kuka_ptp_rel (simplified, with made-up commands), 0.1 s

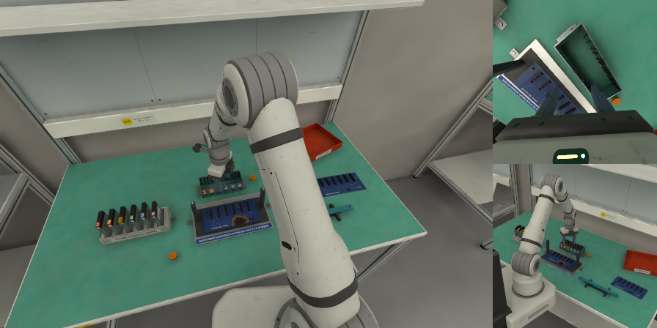R joints -23 39 104 -1 36 -46, 549 206 98, 0 -1 -100, 93 -36 0, 62. Torso joints 564. Base. Camera 3 146 775, 68 -4 -73, -5 -100 0

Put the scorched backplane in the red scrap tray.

PTP_REL {A1 -0.30, A2 -0.39, A3 2.84, A4 -0.15, A5 -2.32, A6 10.56}
GRIP(44.8)
